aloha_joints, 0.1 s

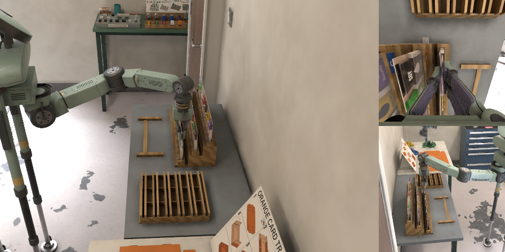R joints -19 105 86 68 78 99 49, 818 -175 134, 0 0 -100, -99 17 0, 4. Torso joints 607. Base. Camera 438 -1566 1108, 24 81 -54, 97 -26 4
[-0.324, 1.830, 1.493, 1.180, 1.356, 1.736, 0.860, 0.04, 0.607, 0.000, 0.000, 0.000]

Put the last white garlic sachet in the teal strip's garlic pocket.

[-0.322, 1.831, 1.493, 1.176, 1.355, 1.738, 0.861, 0.00, 0.607, 0.000, 0.000, 0.000]
